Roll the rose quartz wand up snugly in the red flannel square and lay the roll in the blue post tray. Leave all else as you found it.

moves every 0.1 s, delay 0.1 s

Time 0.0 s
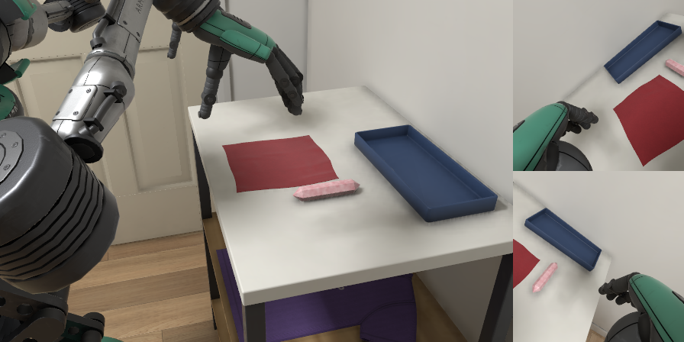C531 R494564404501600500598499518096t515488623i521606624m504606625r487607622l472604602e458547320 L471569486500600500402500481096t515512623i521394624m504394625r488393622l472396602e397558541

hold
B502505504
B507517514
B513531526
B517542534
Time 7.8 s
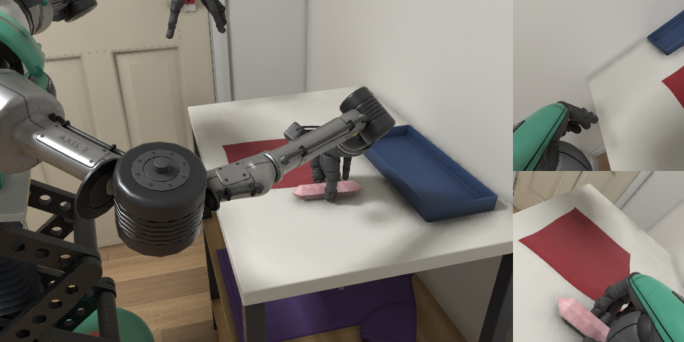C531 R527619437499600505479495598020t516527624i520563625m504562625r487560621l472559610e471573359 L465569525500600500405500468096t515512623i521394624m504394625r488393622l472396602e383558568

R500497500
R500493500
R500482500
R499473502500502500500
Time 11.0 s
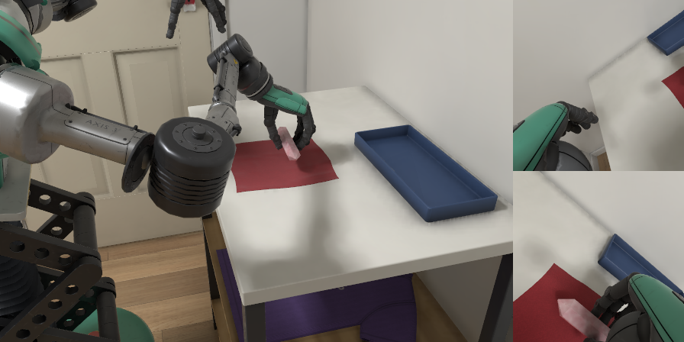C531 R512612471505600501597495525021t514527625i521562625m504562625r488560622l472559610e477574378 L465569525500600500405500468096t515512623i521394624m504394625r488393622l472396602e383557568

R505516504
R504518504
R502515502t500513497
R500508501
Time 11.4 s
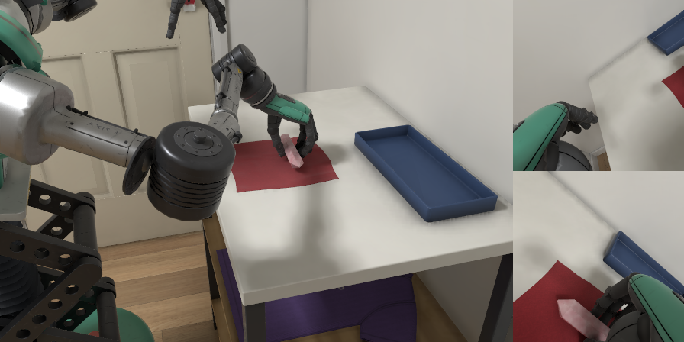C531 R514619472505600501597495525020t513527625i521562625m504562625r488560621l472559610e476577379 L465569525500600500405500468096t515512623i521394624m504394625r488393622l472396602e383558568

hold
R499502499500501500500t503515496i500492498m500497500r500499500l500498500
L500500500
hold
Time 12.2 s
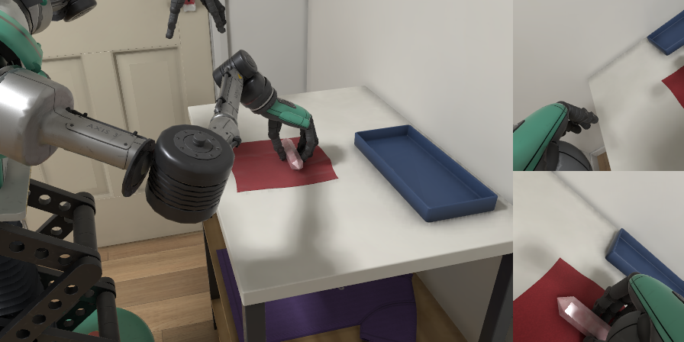C531 R514619472505600501597495524019t515528624i521562626m504562625r488560622l472558610e476577379 L464569525500600500405500468096t515512623i521394624m504394625r488393622l472396602e383557568

Rt501509498i500495499m500500499r500501499l500504500
R500500500t501500499i500504499m500506499r500508500l500508500
Rt500494500i500509499m500510500r500507500l500512500
R500499500t500492500i500509499m500509500r500510500
R499497500t500492500l500509500e502495500
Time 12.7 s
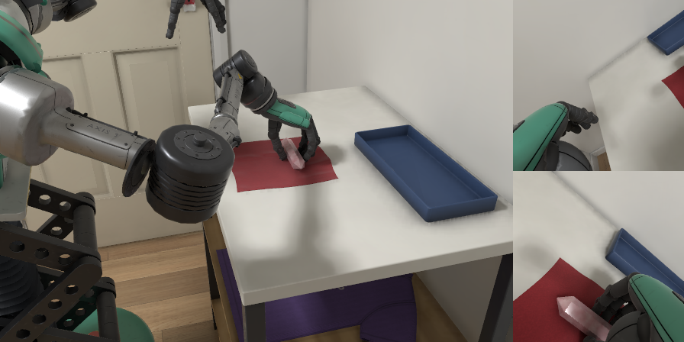C531 R514619472505600501597495524028t515526624i521569625m504569625r488567622l472568610e476577379 L465569525500600500405500468096t515512623i521394624m504394625r488393622l472396602e383557568

R499494500
R500490500t500499500
R500485500
R502481500t500501500
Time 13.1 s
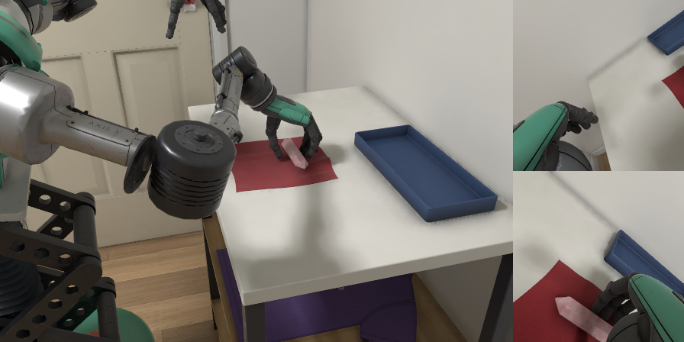C531 R514615472505600501597495524038t515520624i521573625m504573625r488573622l472574610e477574379 L465569525500600500405500468096t515512623i521394624m504394625r488393622l472396602e383558568

R509482502499502501500
R517485504499503503500
R520490504499504504500
R518496503499504503500
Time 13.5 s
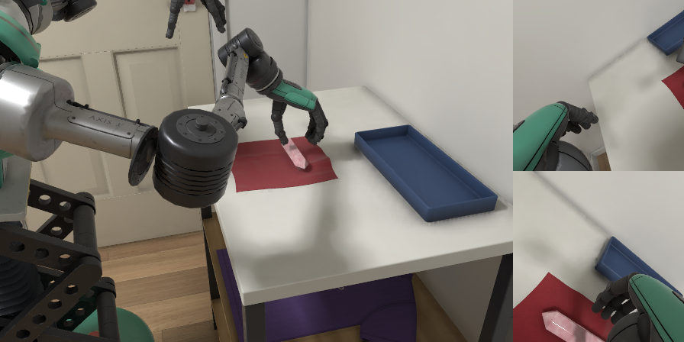C531 R520609473501600500598499520037t515521624i521573625m504573625r488573622l472574610e478572383 L465569525500600500405500468096t515512623i521394624m504394625r488393622l472396602e383558568

R511499502
hold
hold
hold
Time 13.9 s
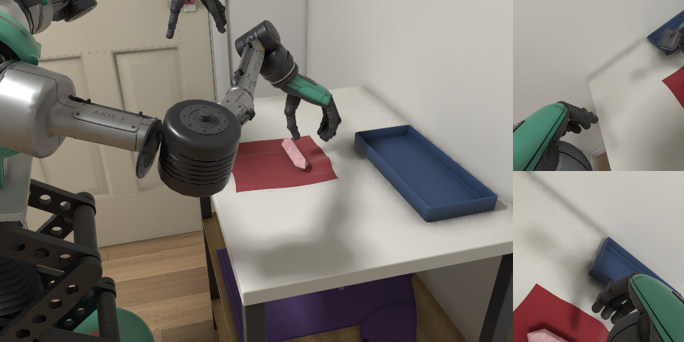C531 R523609474500600500598500518037t515521624i521573625m504573625r488573622l472574610e479571385 L465569525500600500405500468096t515512623i521394624m504394625r488393622l472396602e383558568

R490502498501499495500t500504500i500496500m500497500r500497500l500497500
R480505497503498489500t501510499m500498500
R475506496503498487500t500501500i500500501r500498500l500500499e496506483
R475507496503498487500t500504500i500498500m500499500r500499500l500500499e496505485
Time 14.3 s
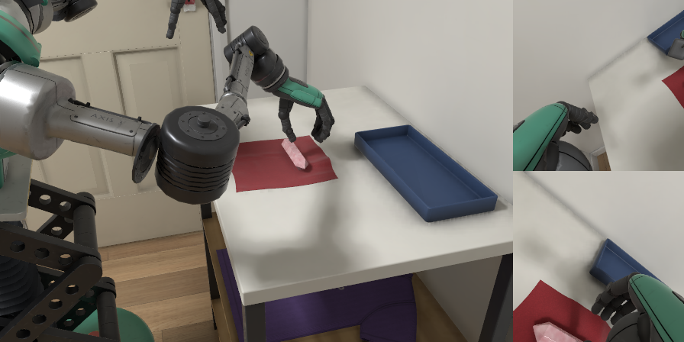C531 R517610473513599503597487520029t515527624i521570625m504571625r488570622l472572609e477573380 L465569525500600500405500468096t515512623i521394624m504394625r488393622l472396602e383557568

R476506496503498487500t501517496i500490498m500494499
R478507497503498489500t500503500i500497500m500499500
R487510498502498494500t500493502i500503501
R495513499t499488502i500505501
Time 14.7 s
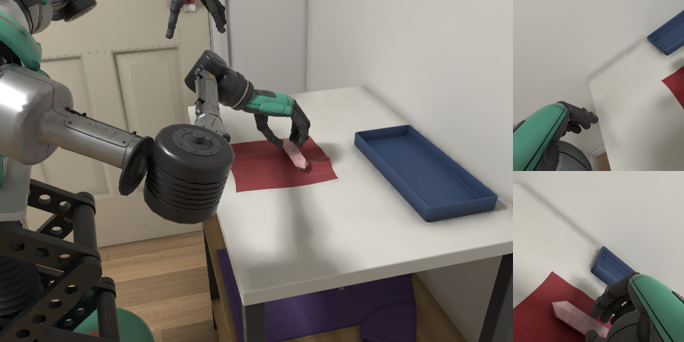C531 R509613472529596507593471522022t515531624i521567625m504569625r488570622l472572609e475577376 L465569525500600500405500468096t515512623i521394624m504394625r488393622l472396602e383557568

R494510498
R489504498t500498500
R485507497
R486508497499500501500
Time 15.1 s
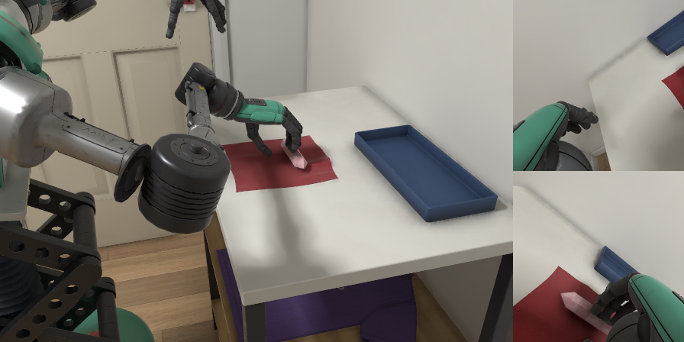C531 R506615472529595508593470522031t515524624i521570625m504570625r488570622l472572609e474579375 L464569525500600500405500468096t515512623i521394624m504394625r488393622l472396602e383557568

R494498498e502497501
R500486500
R507486502
R511492503
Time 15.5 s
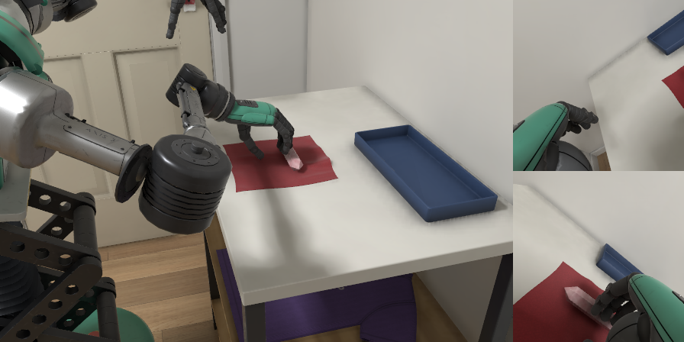C531 R504613471528596507593471522030t515524624i521569625m504570625r488570622l472572609e475577376 L465569525500600500405500468096t515512623i521394624m504394625r488393622l472396602e383558568

R509496502
hold
hold
hold
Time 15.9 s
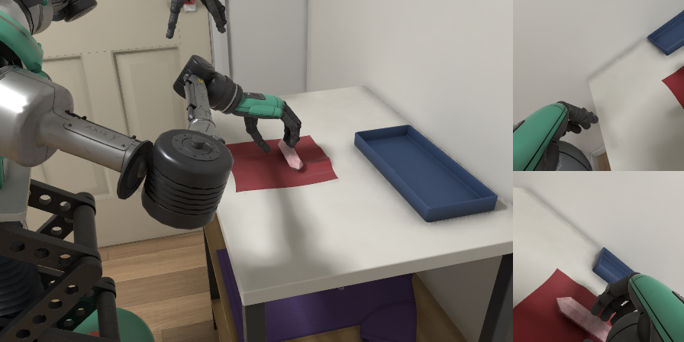C531 R507612472528596507593471522030t515524624i521569625m504570625r488570622l472572609e475576376 L465569525500600500405500468096t515512623i521394624m504394625r488393622l472396602e383558568

R511498501499501505500t500497500i500503500m500503500r500503500l500503500
R522495503497502510500
R528493505496503513500
R529492506497503514500
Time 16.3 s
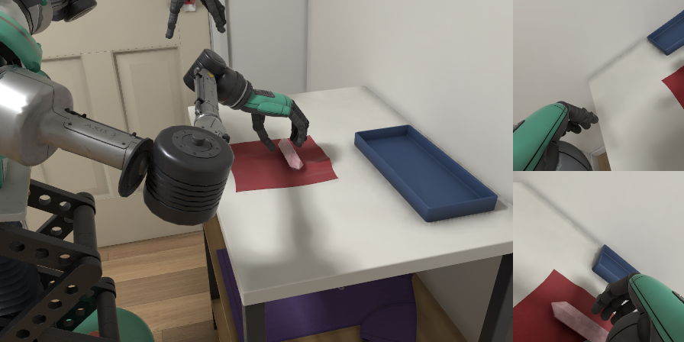C531 R514611473516599503596484521036t515522624i521572625m504572625r488573622l472575609e477574379 L465569525500600500405500468096t515512623i521394624m504394625r488393622l472396602e383558568

R527493505498502513500e505489515
R522494503498502511500
R513495502499501506500
hold
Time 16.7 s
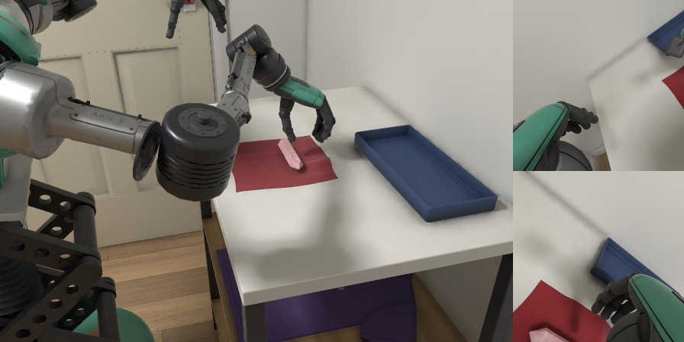C531 R522609474500600500598500518036t515521624i521572625m504573625r488573622l472575609e479571385 L465569525500600500405500468096t515512623i521394624m504394625r488393622l472396602e383557568

hold
hold
R503506500t500501500m500499500r500497500l500496500
R507511501t501512498i500495499m500498500
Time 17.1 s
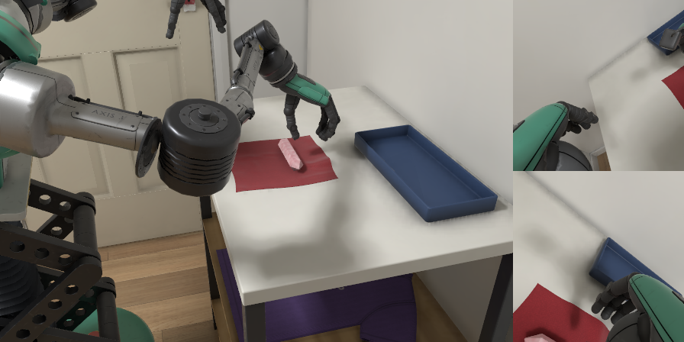C531 R523609474500600500598500518036t515521624i521572625m504572625r488572622l472574609e479571385 L464569525500600500405500468096t515512623i521394624m504394625r488393622l472396602e383557568

R508513502t500503500i500498500r500498500
R508512501t500507499i500497500r500499500
R508512501t502519495i499490498m500494499
R507512501t500501500i500499500m500499500
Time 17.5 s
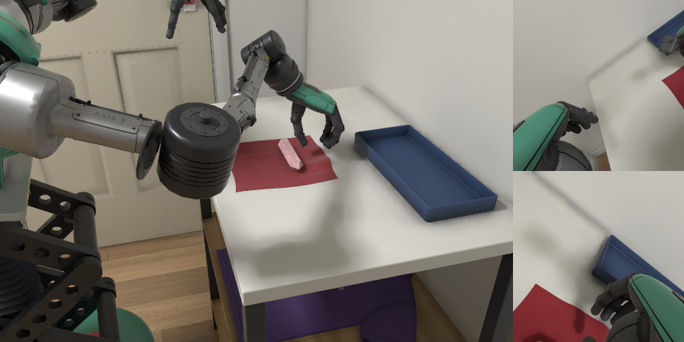C531 R526614474500600500598500518025t515530623i521568625m504570625r488570622l472571609e478573386 L465569525500600500405500468096t515512623i521394624m504394625r488393622l472396602e383558568

R504511501t499491502i500503501m500500501
R502510501
R501508501
R500506500
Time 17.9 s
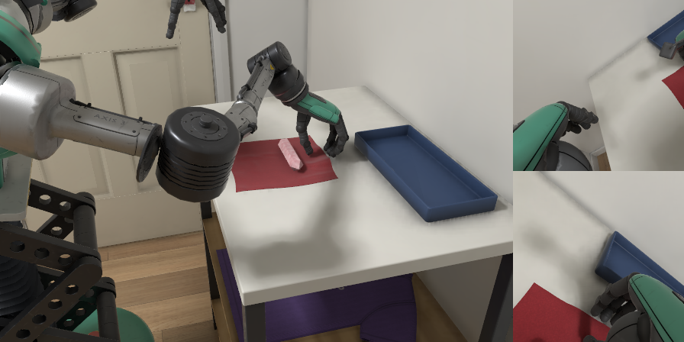C531 R528619475500600500598500519028t515526624i521569625m504569626r488570622l472571609e478575387 L465569525500600500405500468096t515512623i521394624m504394625r488393622l472396602e383557568

R500505499
Rt501499500
hold
hold
R498504499t501502500i500497500m500497500r500497500l500497500
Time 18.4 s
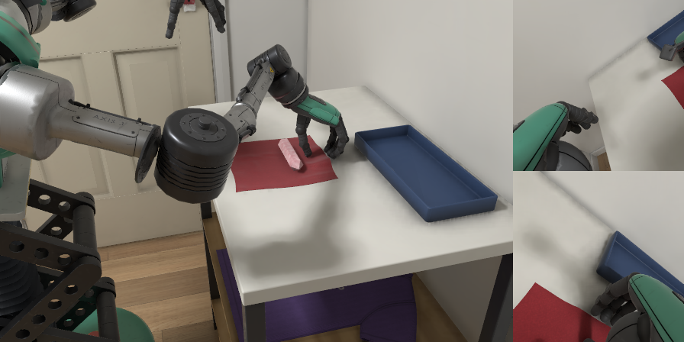C531 R528619475500600501598499519028t514525624i521568625m504569625r488570622l472571609e477575387 L464569525500600500405500468096t515512623i521394624m504394625r488393622l472396602e383558568

R497504499t501504500i500495500m500495500r500495500l500495500
R496504498t501504500m500495500r500495500l501495500
R496504498t500504500i500494500m500495500r500495500l501495500
R496504499499500501500t500504500i500494500m500495500r500495500l500495500
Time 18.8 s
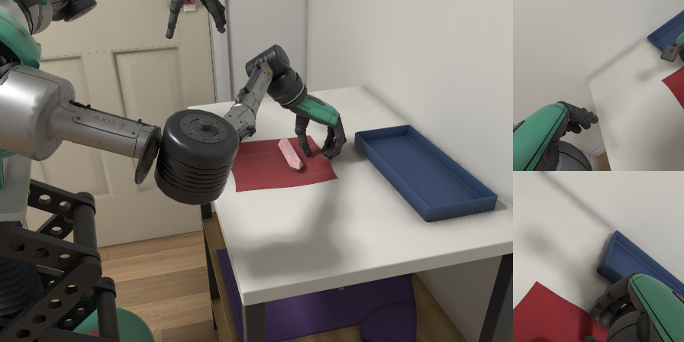C531 R527619475501600501598499518019t515529624i521564626m504563626r488564622l473565609e477575387 L464569525500600500405500468096t515512623i521394624m504394625r488393622l472396602e383558568

R496504499t500503500i500494500m500494500r500495500
R495504499t500504500i500492499m500494500r500495500l500496500
R495504498t500504500i500492499m500494499r500495500l500496500
Rt500504500i500493499m500494499r500495500l500496500
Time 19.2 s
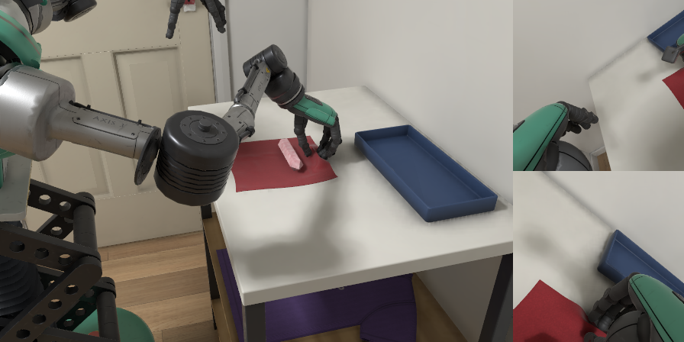C531 R526619475501600500598499518005t515535624i521556625m504555625r488557622l472559609e477575386 L464569525500600500405500468096t515512623i521394624m504394625r488393622l472396602e383558568

Rt500504500i500494500m500495500r500495500l500496500
Rt500504500i500495500m500496500r500495500l500496500
Rt500504500i500495499m500495500r500495500l500496500
Rt500504500i500494498m500495500r500494500l500496500
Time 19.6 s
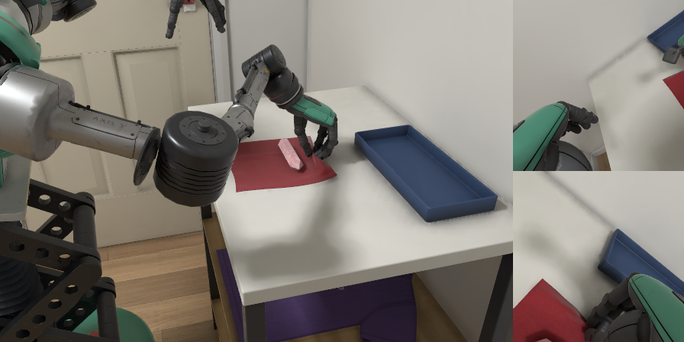C531 R526619475500600500598500518000t515538625i521551626m504549625r487550622l472554609e477575386 L464569525500600500405500468096t515512623i521394624m504394625r488393622l472396602e383557568

Ri500495499l501495500
Rt501518493i499490496m501496497l501495500
Rt504534483i497480491m501491494
Rt506544474i497474487m502488493l500499500
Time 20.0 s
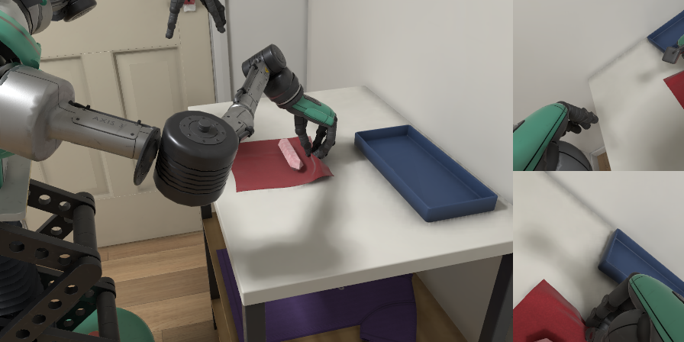C531 R525619475500600500598500518000t515540624i522550626m503546624r488547622l473549609e477575386 L464569525500600500405500468096t515512623i521394624m504394625r488393622l472396602e383558568

Rm502489494
hold
Ri497474486m502489494
Rt506542474
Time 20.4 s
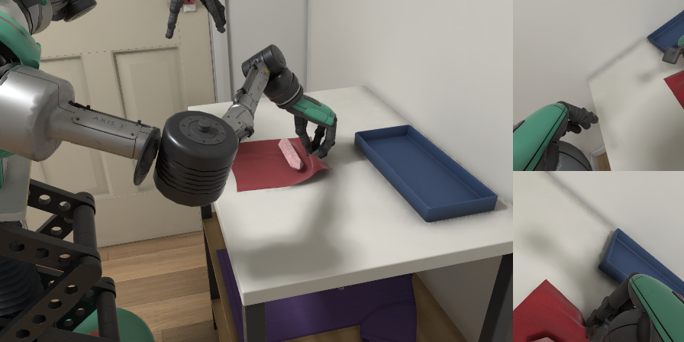C531 R525619475500600500598500518000t516541624i521550626m504547625r488547622l472549609e477575386 L464569525500600500405500468096t515512623i521394624m504394625r488393622l472396602e383558568

Rm501488493
hold
R497497499500500497500e501497496
R492489498501500492500e501496491
R486484497502500488500e500497487
R480483496503500486500
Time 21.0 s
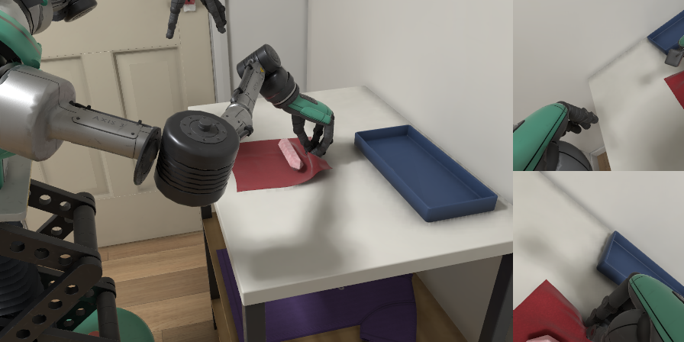C531 R523616474511599502598489518000t516541624i521550626m504546625r488547622l472549609e477574383 L465569525500600500405500468096t515512623i521394624m504394625r488393622l472396602e383558568

R477489495503500486500
R475496496503500488500
R477501496502500489500
R479503497502499488500
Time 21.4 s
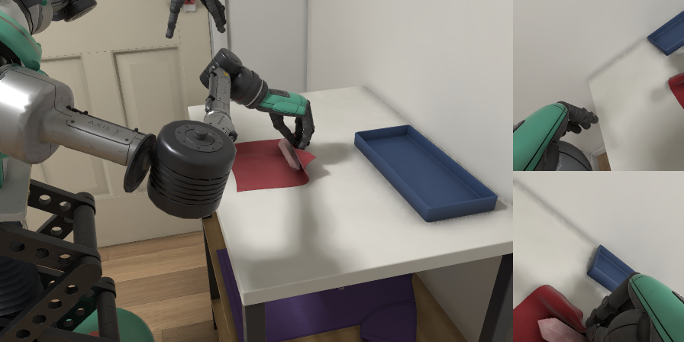C531 R514612473528596505594472518000t515541624i521550626m504547625r488547622l472549609e476577378 L465569525500600500405500468096t515512623i521394624m504394625r488393622l472396602e383558568

R481504497503499488500
R484505497502499490500e497504496
R487504497502499491500e499502498
R489504497501500492500
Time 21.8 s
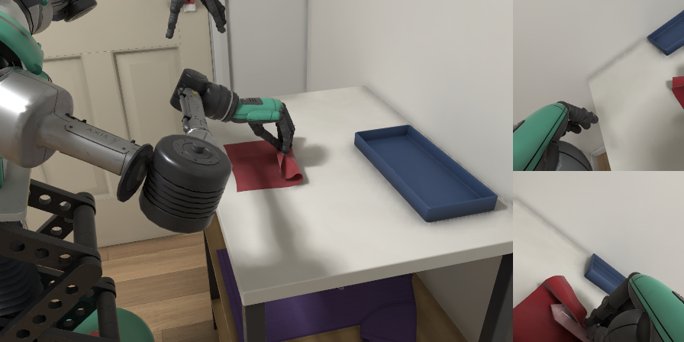C531 R507613471545589509587454518000t515541624i521550625m504547625r488547622l472549609e475578376 L464569525500600500405500468096t515512623i521394624m504394625r488393622l472396602e383557568

R493503498501500495500t506542474
hold
R500501500
hold
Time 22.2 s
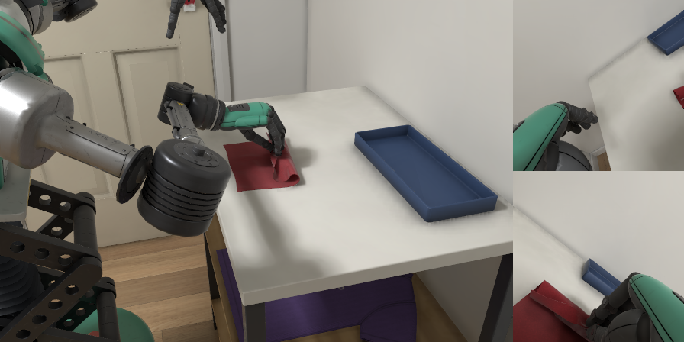C531 R505614471549586510585450517000t515541624i521550625m504547625r488547622l472549609e474580376 L464569525500600500405500468096t515512623i521394624m504394625r488393622l472396602e383558568

hold
hold
R500501500499500501500
R499502500499500502500t505535480i497480490m501493495r500504500l499503501
R499502500499500504500t502512493i499498498m500507499r499511501l498511501
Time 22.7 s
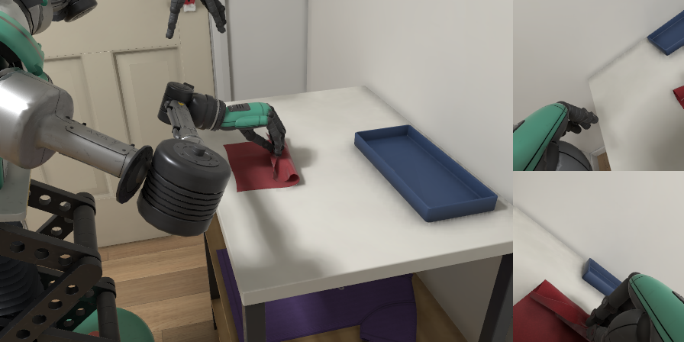C531 R505614471548587509585451518000t515541624i522550625m504547625r488547622l472550609e474580376 L464569525500600500405500468096t515512623i521394624m504394625r488393622l472396602e383558568

R498502500499499506500t500489500i499515500m500515501r499523502l499519501
R498501500499499507500t500482501i499518501m500519501r500516500l501518499
R497500499499499507500t501479502i499518499m500517501
R497500499498499507500t500490501i500510499r501504498l501505499
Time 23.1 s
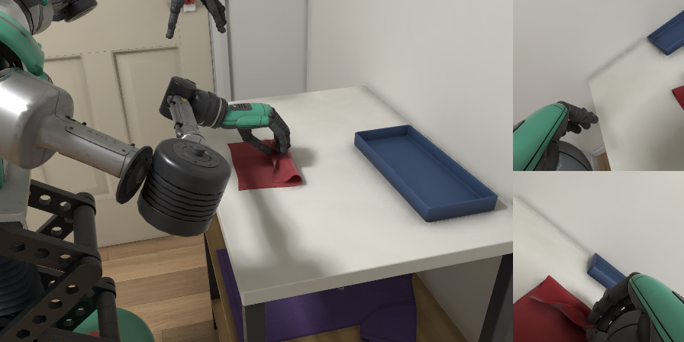C531 R504615471540591509589459519020t515530624i521565626m504564625r487567623l472569609e474579376 L465569525500600500405500468096t515512623i521394624m504394625r488393622l472396602e383558568

R496500499498499507500i500503499m500503500
R492500499499499506500t500501500i500499500r500502500
R488501497499499504500
R486504497499499503500
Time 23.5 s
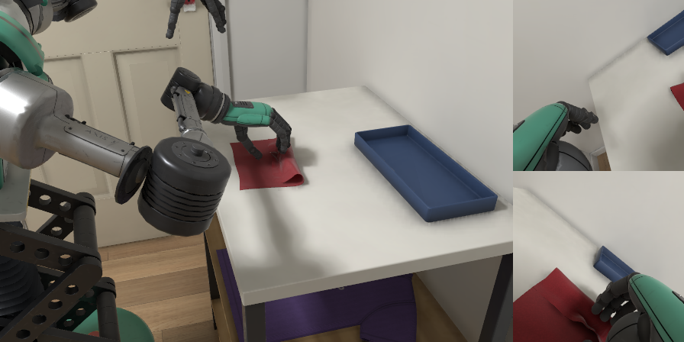C531 R501616471531595508592468521031t515524624i521570625m504570625r488570622l472572609e474579375 L465569525500600500405500468096t515512623i521394624m504394625r488393622l472396602e383558568

R488504497499500503500
R493496499
R500487501e503492501
R507486502
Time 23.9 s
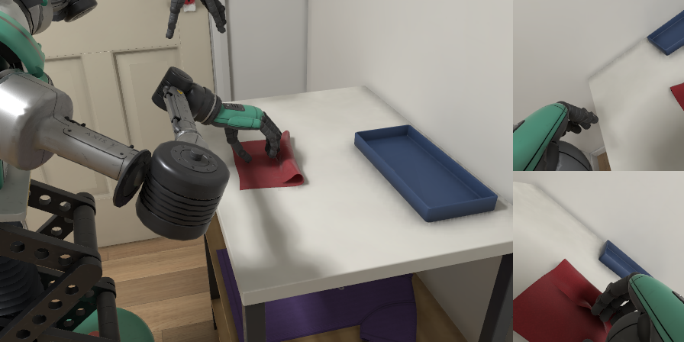C531 R497614470528596507593471522030t515524624i521570625m504569625r487570622l472572609e474579376 L465569525500600500405500468096t515512623i521394624m504394625r488393622l472396602e383558568

R512490502
R513496502
R513499502
R508500501
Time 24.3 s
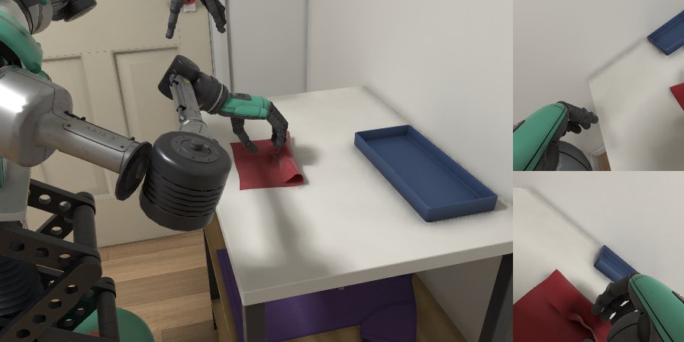C531 R502612471528596506593471522030t515524624i521570625m504569625r487570622l472572609e475577376 L465569525500600500405500468096t515512623i521394624m504394625r488393622l472396602e383557568

hold
hold
R500500500
hold
R503500502500502500500
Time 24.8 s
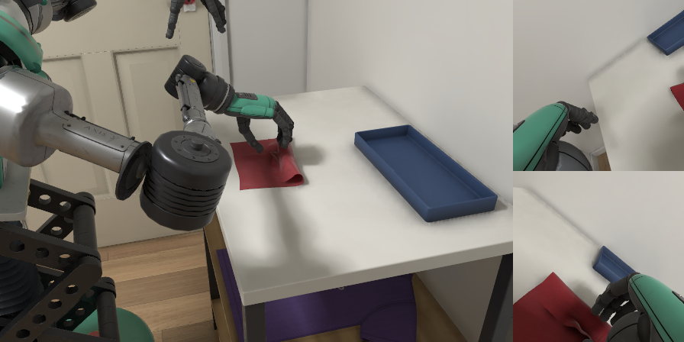C531 R503612471528596507593471522030t515524624i521570625m504569625r487570622l472572609e475577376 L465569525500600500405500468096t515512623i521394624m504394625r488393622l472396602e383557568

R505501503500505500500
R503506502
R499511501
R494509499
